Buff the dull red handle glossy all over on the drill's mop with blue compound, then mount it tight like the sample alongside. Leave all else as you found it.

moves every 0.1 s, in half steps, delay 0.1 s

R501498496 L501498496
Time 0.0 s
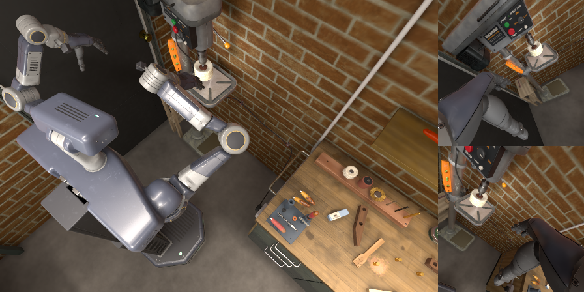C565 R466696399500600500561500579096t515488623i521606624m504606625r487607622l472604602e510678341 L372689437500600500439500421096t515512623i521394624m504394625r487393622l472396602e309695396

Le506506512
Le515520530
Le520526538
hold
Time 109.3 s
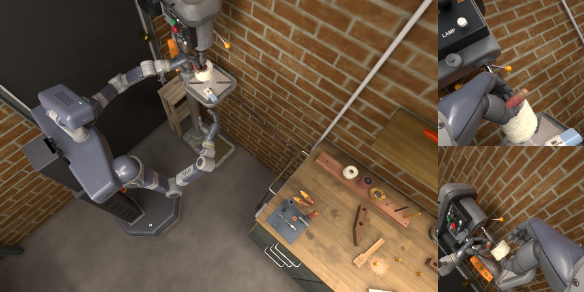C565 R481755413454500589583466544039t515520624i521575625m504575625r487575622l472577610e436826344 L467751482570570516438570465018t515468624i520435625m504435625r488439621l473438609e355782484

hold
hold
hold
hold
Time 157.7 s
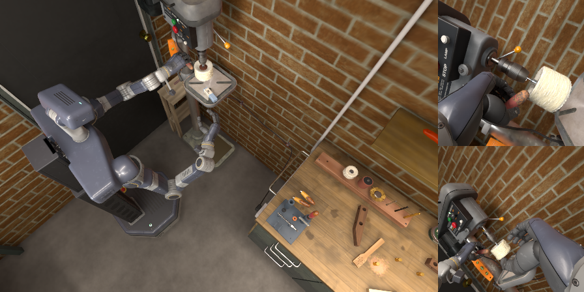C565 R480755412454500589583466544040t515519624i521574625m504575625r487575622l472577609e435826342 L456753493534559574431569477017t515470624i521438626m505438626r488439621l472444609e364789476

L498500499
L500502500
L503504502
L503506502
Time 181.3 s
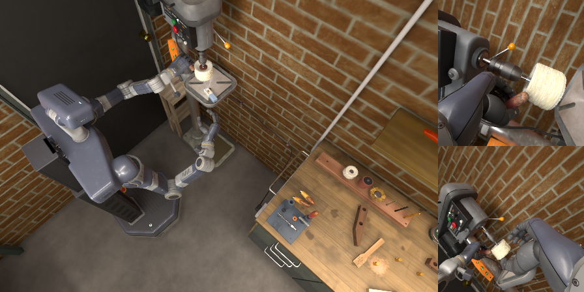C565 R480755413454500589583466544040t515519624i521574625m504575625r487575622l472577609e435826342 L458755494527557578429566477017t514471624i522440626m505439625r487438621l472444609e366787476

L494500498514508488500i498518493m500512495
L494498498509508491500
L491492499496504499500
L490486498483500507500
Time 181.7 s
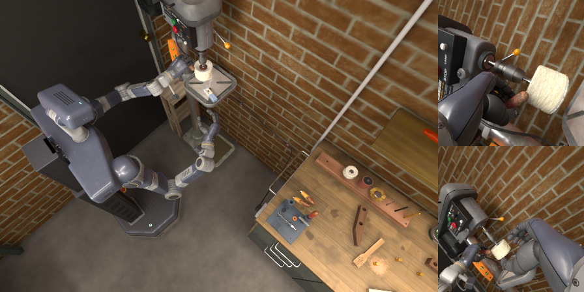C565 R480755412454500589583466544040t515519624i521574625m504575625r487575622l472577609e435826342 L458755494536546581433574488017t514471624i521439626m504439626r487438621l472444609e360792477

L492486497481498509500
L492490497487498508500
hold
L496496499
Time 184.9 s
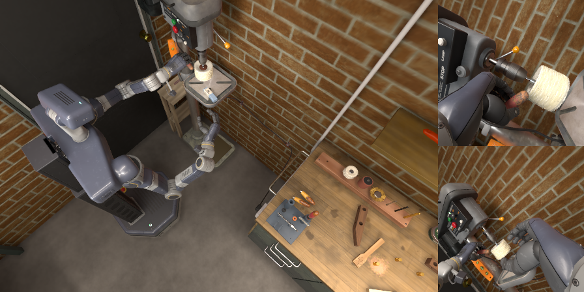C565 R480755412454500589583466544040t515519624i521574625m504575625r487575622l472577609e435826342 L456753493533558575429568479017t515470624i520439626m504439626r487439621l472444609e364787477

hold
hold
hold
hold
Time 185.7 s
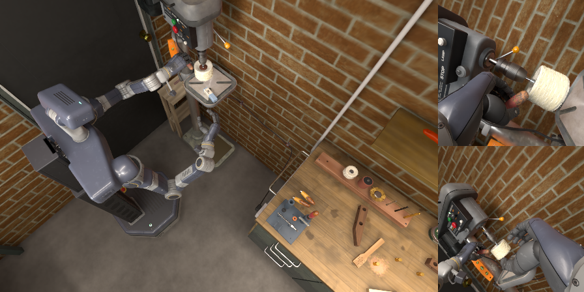C565 R480755412454500589583466544040t515519624i521574625m504575625r487575622l472577609e435826342 L456753493533558575429568479017t515470624i520439626m504439626r487439621l472444609e364787477

hold
hold
hold
hold
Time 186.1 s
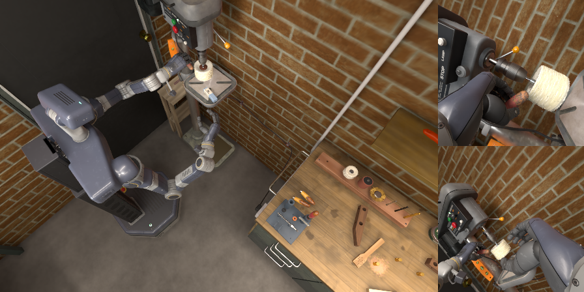C565 R480755412454500589583466544040t515519624i521574625m504575625r487575622l472577609e435826342 L456753493533558575429568479017t515470624i520439626m504439626r487439621l472444609e364787477

hold
hold
hold
hold
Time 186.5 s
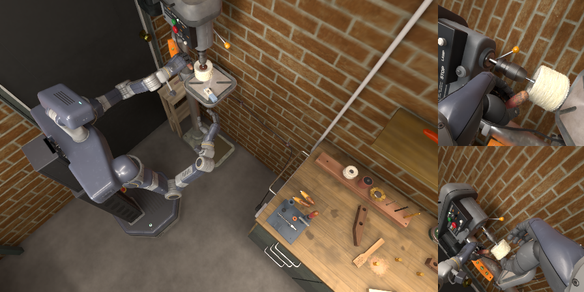C565 R480755412454500589583466544040t515519624i521574625m504575625r487575622l472577609e435826342 L456753493533558575429568479017t515470624i520439626m504439626r487439621l472444609e364787477

hold
hold
hold
hold
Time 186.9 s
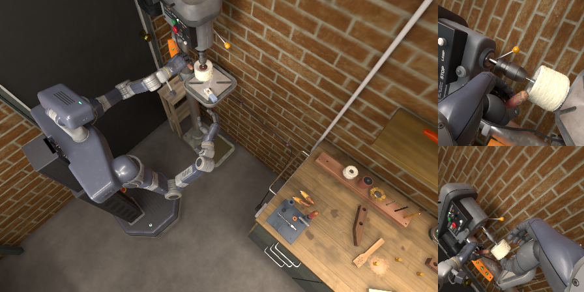C565 R480755412454500589583466544040t515519624i521574625m504575625r487575622l472577609e435826342 L456753493533558575429568479017t515470624i520439626m504439626r487439621l472444609e364787477

hold
hold
hold
hold
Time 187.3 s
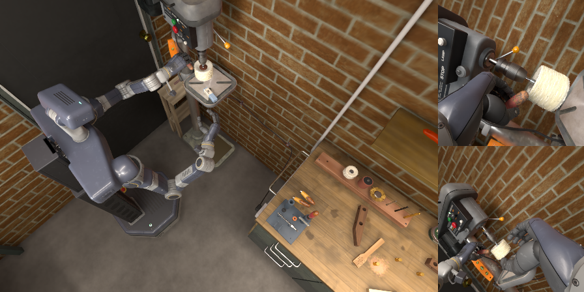C565 R480755412454500589583466544040t515519624i521574625m504575625r487575622l472577609e435826342 L456753493533558575429568479017t515470624i520439626m504439626r487439621l472444609e364787477

hold
hold
hold
hold
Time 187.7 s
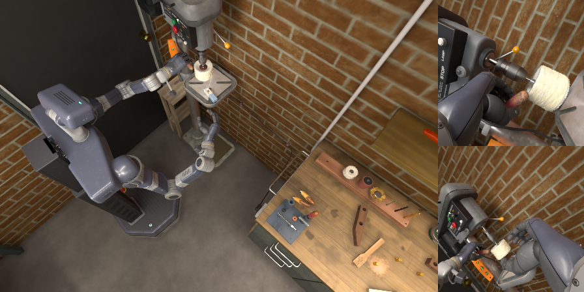C565 R480755412454500589583466544040t515519624i521574625m504575625r487575622l472577609e435826342 L456753493533558575429568479017t515470624i520439626m504439626r487439621l472444609e364787477

hold
hold
L498500506e494498505
L498504513502498497500e491500506
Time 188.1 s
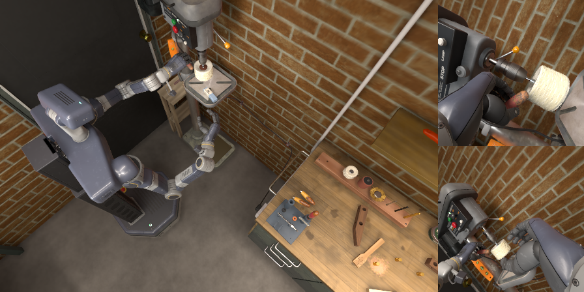C565 R480755412454500589583466544040t515519624i521574625m504575625r487575622l472577609e435826342 L456753493533558575429568479017t515470624i520439626m504439626r487439621l472444609e364787477

L499506519503498495500e489508502
L499508519503498495500
L501506516
L503506510
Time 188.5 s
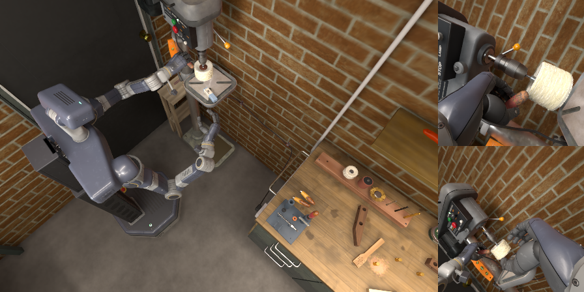C565 R480755413454500589583466544040t515519624i521574625m504575625r487575622l472577609e435826342 L456755497533555576431570479017t515470624i520439626m504439626r487439621l472444609e361789478

L504504512
L503502520
L503500524
L504500522
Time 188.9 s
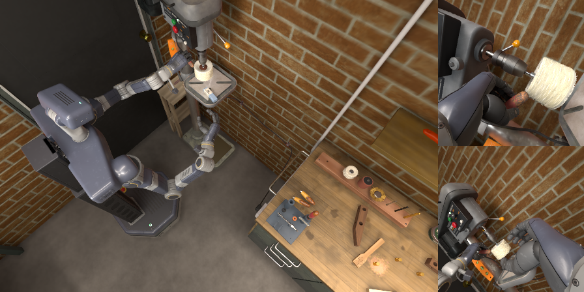C565 R480755413454500589583466544040t515519624i521574625m504575625r487575622l472577609e435826342 L457756501533555577432570479017t514471624i520439626m504439626r487438621l472444609e360789478

L507498522
L508498520
L510500517501500498500
L511500515
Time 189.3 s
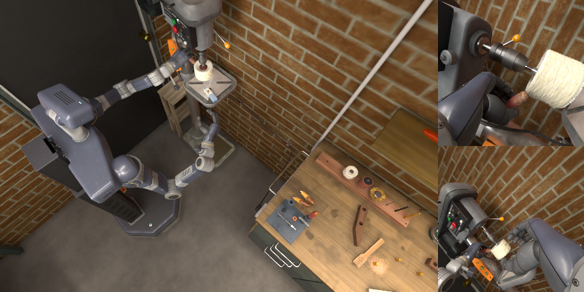C565 R480755413454500589583466544040t515519624i521574625m504575625r487575622l472577609e435826342 L458756507533555577432570479017t514471624i520439626m504439626r487439621l472444609e360789479

L509498511
L505498506
hold
hold
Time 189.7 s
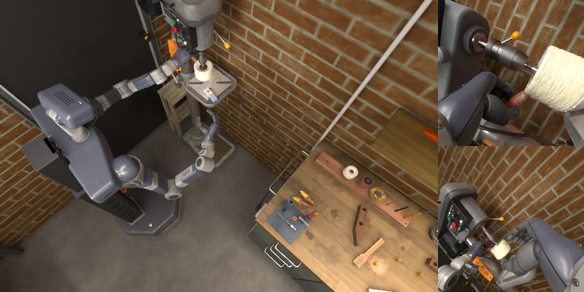C565 R480755413454500589583466544040t515519624i521574625m504575625r487575622l472577609e435826342 L461756510533555577432570479017t514470624i520439626m504439626r487439621l472444609e360788479

hold
hold
hold
hold
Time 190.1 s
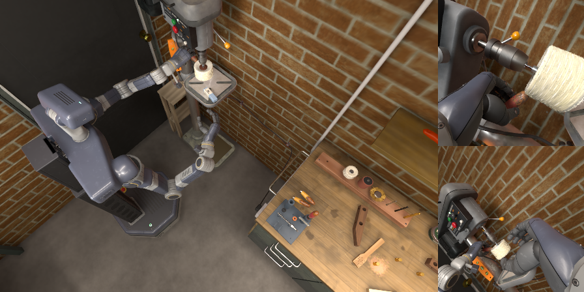C565 R480755413454500589583466544040t515519624i521574625m504575625r487575622l472577609e435826342 L461756510533554577432570480017t514470624i520439626m504439626r487439621l472444609e360788479

hold
L497496498
L494496501
L493494503
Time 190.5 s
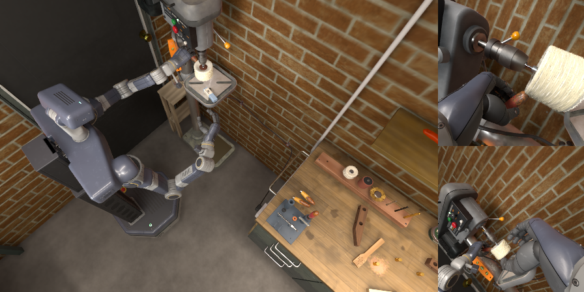C565 R480755413454500589583466544040t515519624i521574625m504575625r487575622l472577609e435826342 L461756510533555577432570480017t514470624i520439626m504439626r487439621l472444609e360788479

hold
hold
hold
hold
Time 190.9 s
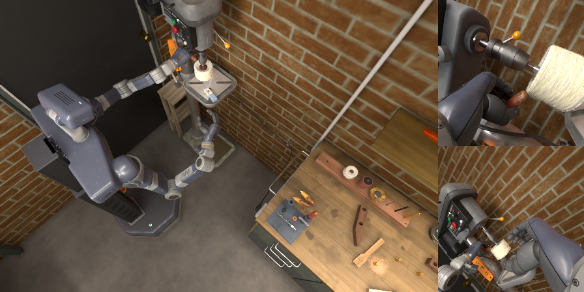C565 R480755412454500589583466544040t515519624i521574625m504575625r487575622l472577609e435826342 L460756510533555577432570480017t515470624i520439626m504439626r487439621l472444609e360788479

hold
hold
hold
hold
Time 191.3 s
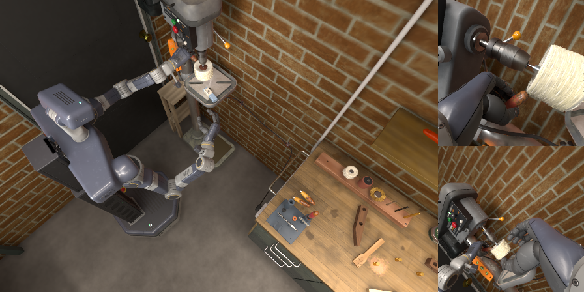C565 R480755412454500589583466544040t515519624i521574625m504575625r487575622l472577609e435826342 L460756510533555577432570480017t515470624i520439626m504439626r487439621l472444609e360788479

hold
L492500494
L486502488
L484504481e493504503
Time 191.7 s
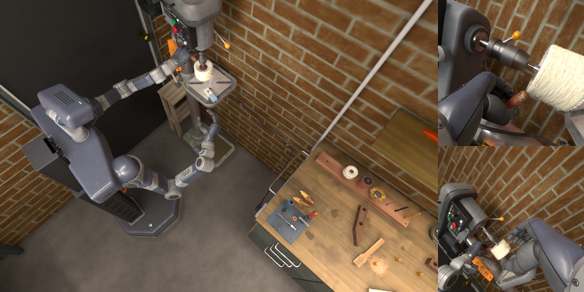C565 R480755413454500589583466544040t515519624i521574625m504575625r487575622l472577609e435826342 L460756510533555577432570480017t515470624i520439626m504439626r487439621l472444609e360788479

L483504479
L487502476
L493502475
L498500482
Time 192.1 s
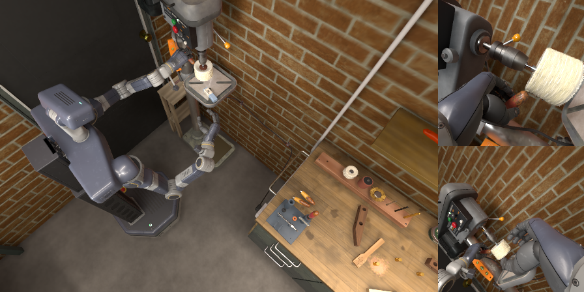C565 R480755413454500589583466544040t515519624i521574625m504575625r487575622l472577609e435826342 L457757506533554577432571480017t515470624i520439626m504439626r487439621l472444609e358790479

hold
L502498501
L503498507
L505498511
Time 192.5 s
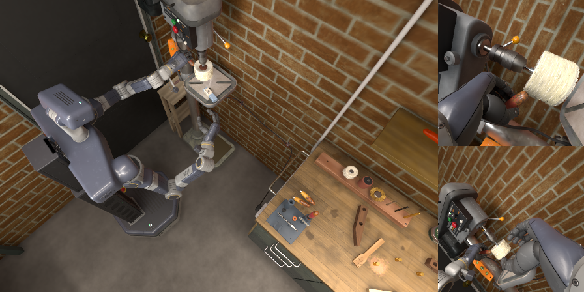C565 R480755413454500589583466544040t515519624i521574625m504575625r487575622l472577609e435826342 L457757504533555577432570479017t515470624i520439626m504439626r487439621l472444609e359790479

L506498512
L506498512
L508498510
L508498510
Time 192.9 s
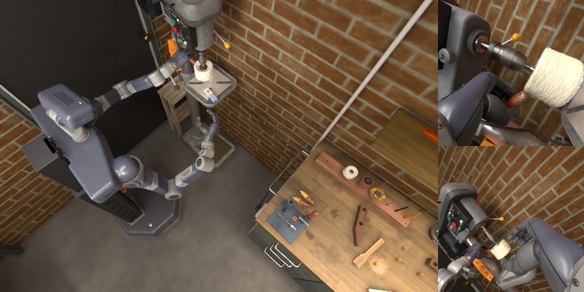C565 R480755413454500589583466544040t515519624i521574625m504575625r487575622l472577609e435826342 L458757507533555577432570480017t515470624i520439626m504439626r487439621l472444609e359790479

L508498510
L509498509
L507498507
L505496503
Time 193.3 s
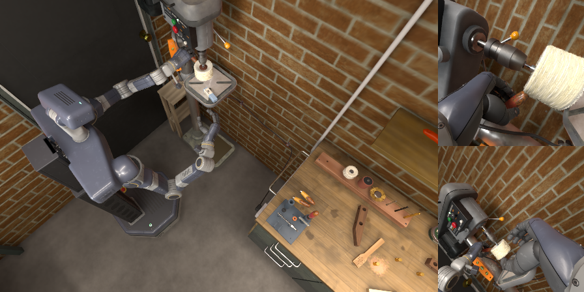C565 R480755413454500589583466544040t515519624i521574625m504575625r487575622l472577609e435826342 L461757510533555577432570479017t515470624i520439626m504439626r487439621l472444609e360789479

L503496502
hold
L498496496
hold
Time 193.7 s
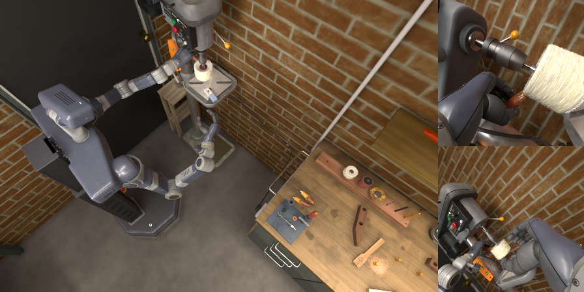C565 R480755413454500589583466544040t515519624i521574625m504575625r487575622l472577609e435826342 L462757511533555577432570480017t515470624i520439626m504439626r487439621l472444609e361788479

L498496496
L498496496
hold
hold
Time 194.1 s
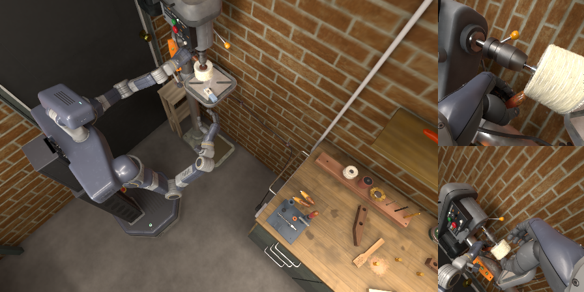C565 R480755413454500589583466544040t515519624i521574625m504575625r487575622l472577609e435826342 L462757511533555577432570479017t515470624i520439626m504439626r487439621l472444609e361788479

hold
L496496495
L495496497
L494496498t504466485i500519493r499501500
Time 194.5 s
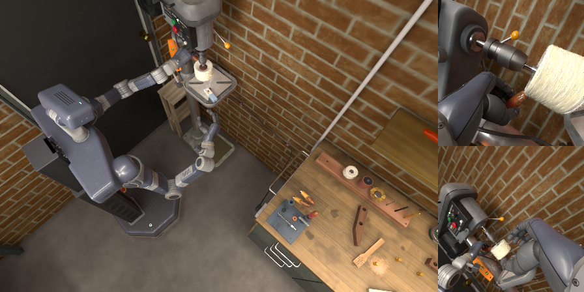C565 R480755413454500589583466544040t515519624i521574625m504575625r487575622l472577609e435826342 L462757511533555577432570479017t515470624i520439626m504439626r487439621l472444609e361788479

L494496501
L493496503
hold
hold
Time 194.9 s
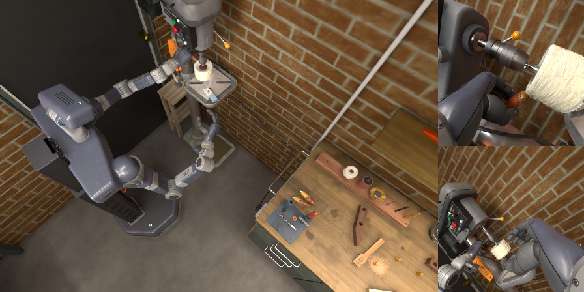C565 R480755412454500589583466544040t515519624i521574625m504575625r487575622l472577609e435826342 L461756511533554577432570480017t515470624i522439626m504438626r486439621l472444609e360788479

hold
hold
hold
hold
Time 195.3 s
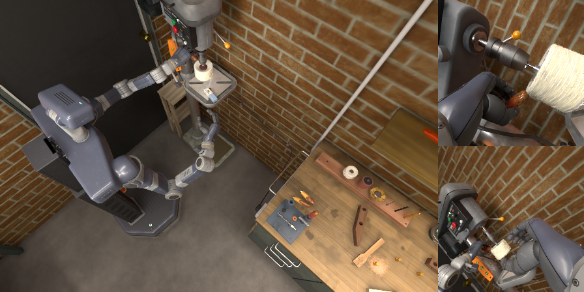C565 R480755412454500589583466544040t515519624i521574625m504575625r487575622l472577609e435826342 L461756511533554577432570480017t515470624i522439626m504438626r486439621l472444609e360788479

hold
hold
hold
L500500497
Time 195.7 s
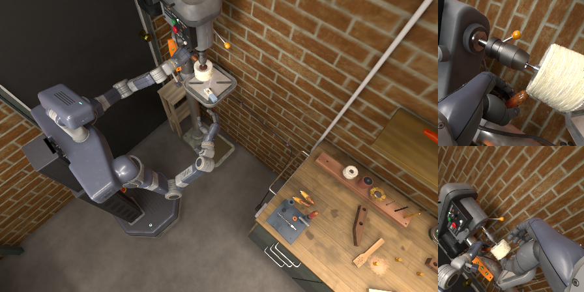C565 R480755412454500589583466544040t515519624i521574625m504575625r487575622l472577609e435826342 L461756511533555577432570480017t515470624i522439626m504438626r486439621l472444609e360788479

L501500496
L502500494
hold
hold
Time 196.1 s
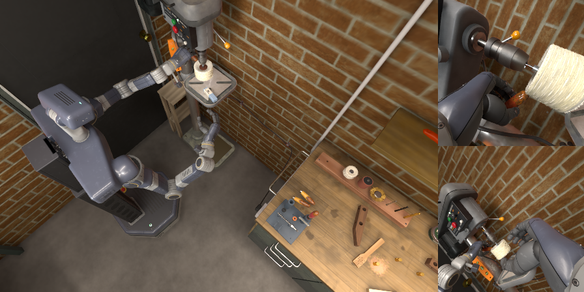C565 R480755413454500589583466544040t515519624i521574625m504575625r487575622l472577609e435826342 L461756511533555577432570479017t515470624i522439626m504438626r486439621l472444609e360788479

hold
hold
hold
Lt503466485m501512495r501502500
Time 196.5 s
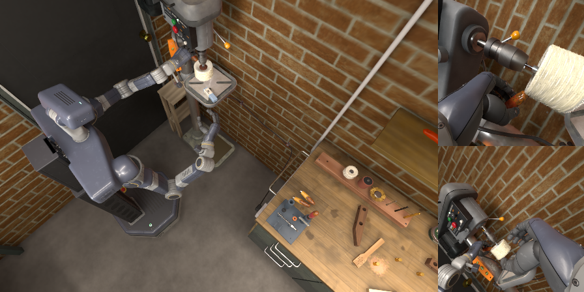C565 R480755413454500589583466544040t515519624i521574625m504575625r487575622l472577609e435826342 L461756511533555577432570479017t515470624i522438626m504438626r486439621l472444609e360788479

hold
hold
Lm500511495r501504499
hold
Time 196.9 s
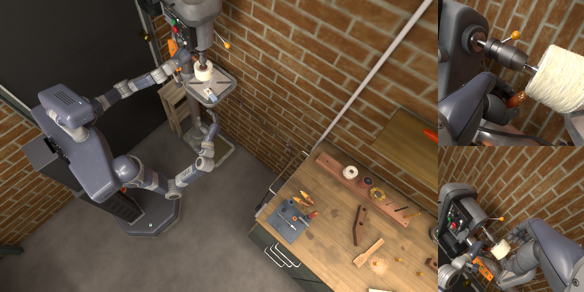C565 R480755413454500589583466544040t515519624i521574625m504575625r487575622l472577609e435826342 L461756511533554577432570479017t515470624i522438626m505438626r486438622l472444609e361788479

hold
L498498496
hold
hold
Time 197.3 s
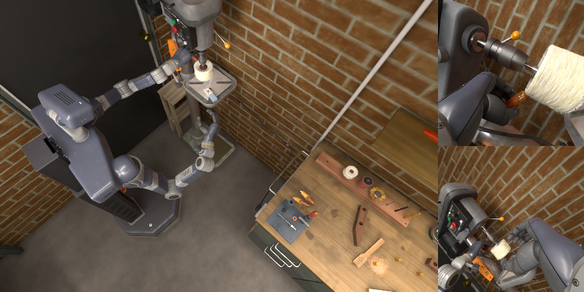C565 R480755413454500589583466544040t515519624i521574625m504575625r487575622l472577609e435826342 L461756511533554577432570480017t515470624i522438626m504438626r486439622l472444609e361788479

hold
L501496496
hold
L499494494
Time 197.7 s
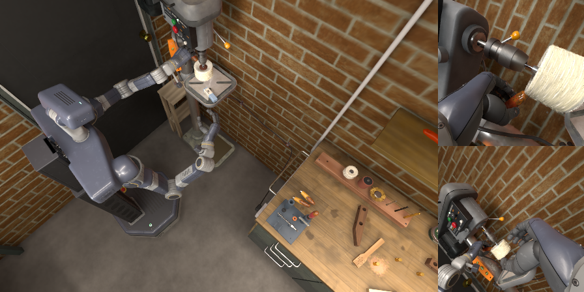C565 R480755413454500589583466544040t515519624i521574625m504575625r487575622l472577609e435826342 L461756510533554577432570479017t515470624i522438626m504438626r486439622l472444609e361788479

L497494493
L495494487
L491496479
L488496472e499498502
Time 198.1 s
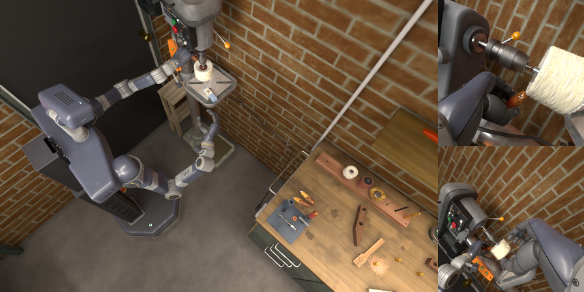C565 R480755413454500589583466544040t515519624i521574625m504575625r487575622l472577609e435826342 L461756510533554577432570479017t515470624i522438626m504438626r486439622l472444609e361788479

L488494472
L492492480
L494488488
L493488495
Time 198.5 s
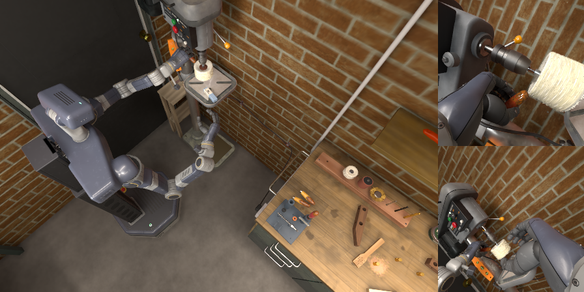C565 R480755413454500589583466544040t515519624i521574625m504575625r487575622l472577609e435826342 L459754506533554577432571480017t515470624i522438626m504438626r486439622l472444609e360788479

L493492500
L494494501
Lt502467486m501512495r500504498
hold
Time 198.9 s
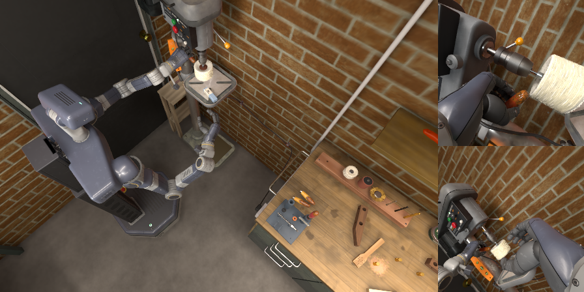C565 R480755412454500589583466543040t515519624i521574625m504575625r487575622l472577609e435826342 L458753505533555577432570480017t515470624i522438626m504438626r486439622l472444609e361787479

hold
hold
Li498520492m500511496r501503499
hold
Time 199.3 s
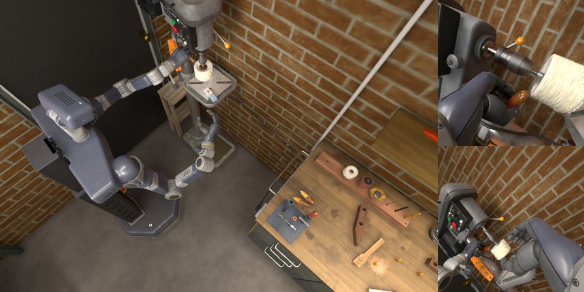C565 R480755412454500589583466544040t515519624i521574625m504575625r487575622l472577609e435826342 L458753505533555577432570480017t515470624i522438626m505438626r486439621l472444609e361787480

hold
hold
hold
hold
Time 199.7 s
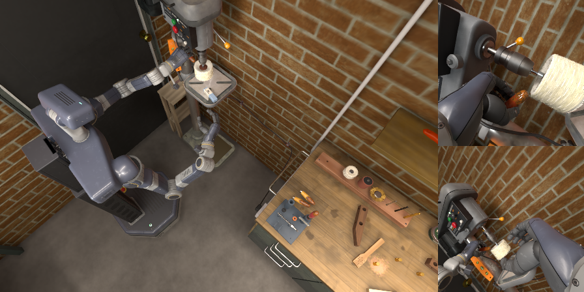C565 R480755412454500589583466544040t515519624i521574625m504575625r487575622l472577609e435826342 L458753505533555577432570480017t515470624i520438626m505438626r486439621l472444609e361787480

hold
hold
hold
hold
